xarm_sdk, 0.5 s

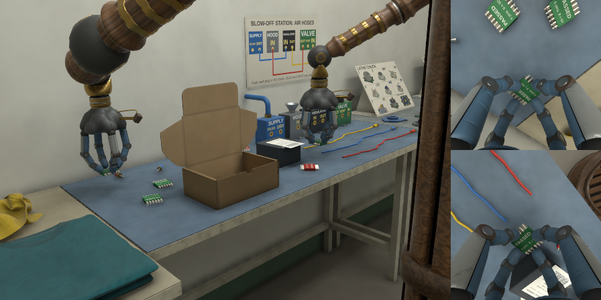R 574 -426 81, 0 0 -100, 3 100 0, 41, tips 0 -29 179, 28 0 178, 0 31 179, -27 0 177. L 837 258 84, 0 0 -100, -100 5 0, 40, tips 0 28 179, 26 0 178, 0 -32 180, -28 0 179. Base. Camera -273 712 436, 74 -61 -27, -65 -76 -4
right.set_servo_cartesian([573.8, -426.1, 81.4, 180.0, 0.0, 178.0])
right.set_gripper_position(178)
right.move_thumb(0.0, -29.5, 178.7)
right.move_index(28.2, 0.4, 177.8)
right.move_middle(0.1, 31.0, 178.8)
right.move_ring(-26.9, -0.4, 176.8)
left.set_servo_cartesian([836.9, 257.6, 84.3, 179.9, 0.0, -92.8])
left.set_gripper_position(176)
left.move_thumb(0.0, 28.4, 179.4)
left.move_index(26.4, 0.1, 178.4)
left.move_middle(0.4, -31.6, 179.6)
left.move_ring(-27.8, 0.2, 178.7)
base.move(0.0, 0.0, 0.0)

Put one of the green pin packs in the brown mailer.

right.set_servo_cartesian([573.5, -425.9, 81.8, 180.0, 0.0, 178.0])
right.set_gripper_position(114)
right.move_thumb(0.0, -16.9, 172.7)
right.move_index(14.3, 0.5, 170.7)
right.move_middle(0.0, 12.8, 170.3)
right.move_ring(-14.7, -0.4, 170.2)
left.set_servo_cartesian([785.1, 275.2, 123.0, 190.0, 1.8, -97.0])
left.set_gripper_position(111)
left.move_thumb(0.0, 14.2, 172.6)
left.move_index(11.4, -0.2, 170.4)
left.move_middle(0.3, -11.0, 170.0)
left.move_ring(-10.9, 0.0, 169.8)
base.move(0.1, 0.0, 0.0)
